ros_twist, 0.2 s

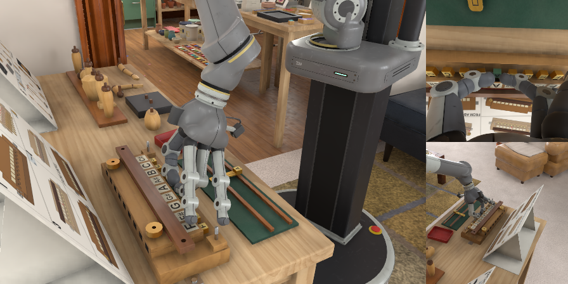R 701 50 45, 42 -9 -90, 27 96 3, 7, tips 0 -16 158, 30 125 157, 0 15 162, -30 119 162. Camera 1087 528 476, -63 -62 -48, -71 71 1

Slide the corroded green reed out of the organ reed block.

twist: {linear: {x: 0.000, y: 0.000, z: 0.000}, angular: {x: 0.00, y: 0.00, z: 0.00}}
gripper: {position: 0.000}
thumb: {thumb_x: 0.000, thumb_y: 0.012, thumb_z: -0.017}
index: {index_x: 0.000, index_y: -0.027, index_z: 0.022}
middle: {middle_x: 0.000, middle_y: -0.037, middle_z: -0.032}
ring: {ring_x: 0.000, ring_y: -0.028, ring_z: 0.026}
